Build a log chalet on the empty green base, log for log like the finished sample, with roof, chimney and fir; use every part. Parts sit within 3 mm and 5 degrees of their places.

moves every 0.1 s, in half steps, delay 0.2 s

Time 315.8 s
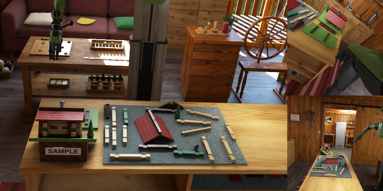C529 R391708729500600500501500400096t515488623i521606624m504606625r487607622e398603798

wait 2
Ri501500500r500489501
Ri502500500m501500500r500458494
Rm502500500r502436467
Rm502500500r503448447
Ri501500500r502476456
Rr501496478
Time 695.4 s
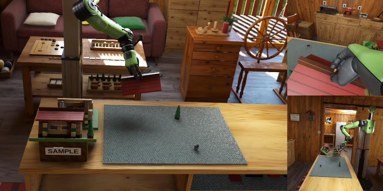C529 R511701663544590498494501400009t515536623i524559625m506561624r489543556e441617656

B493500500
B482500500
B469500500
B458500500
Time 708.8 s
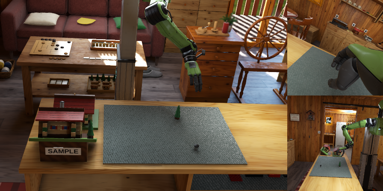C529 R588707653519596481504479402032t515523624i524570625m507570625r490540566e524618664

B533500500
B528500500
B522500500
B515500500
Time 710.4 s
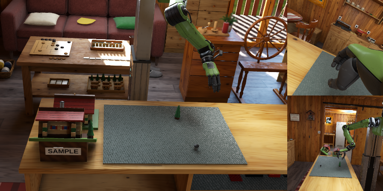C529 R608707655520596481505480402032t515523624i524570625m507570625r490540566e547617666

R509540421505478509500
R502540401505474509500
R493532385507470510500
R483520377507468510500
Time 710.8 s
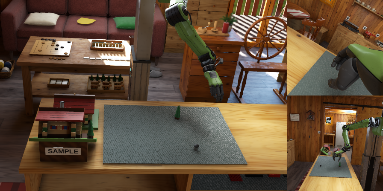C529 R610715641517598486519483403032t515523624i524570625m507570625r490540566e548618666

R475506377505466509500
R465492378502464509500
R455476387501464507500
R441462397501464507500
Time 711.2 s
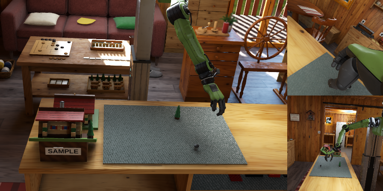C529 R605719616512599494542490410032t515523624i524570625m507570625r490540566e549617665

R434448409501464504500
R431440427500466503500
R433440447497470503500
R448454466497478503500
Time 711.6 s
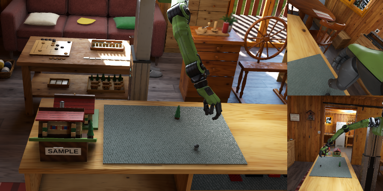C529 R593710595509600498565493424032t515523624i524570625m507570625r490540566e550617666

R464470481497488500500
R482486492
R493496498500498500500
hold
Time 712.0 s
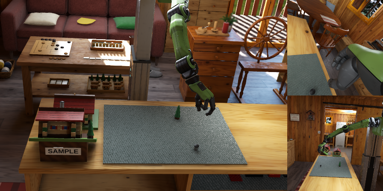C529 R583701589508600497574492434032t515523624i524570625m507570625r490540566e551619666

hold
hold
R500506500e500506500
R500516500e500518500
R501530499e500530500
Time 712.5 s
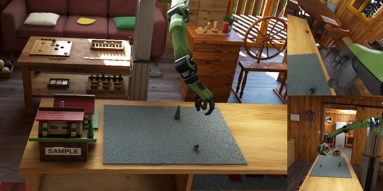C529 R582701589508600497575492434032t515523624i524570625m507570625r490540566e551619666

R501542499e500542500
R501554499e499550501
R500560500e497554503
R500554500e499550501
